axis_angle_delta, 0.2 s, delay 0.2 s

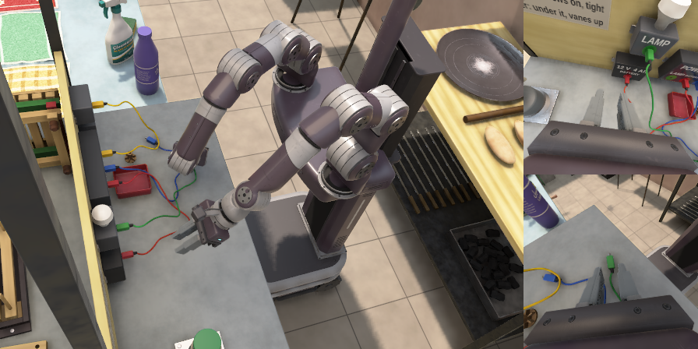R 391 -87 50, -33 -63 -71, -88 47 0, 27. L 524 274 198, 71 -2 -71, -2 -100 1, 27. Base. Camera 669 806 1324, -29 -49 -82, -94 31 14

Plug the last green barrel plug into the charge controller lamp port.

right position: -0.2 -0.5 -0.5; rotation: -0.07 0.11 0.99 0.5
left position: 0.0 0.0 0.1
base: 0.0 0.0 0.0
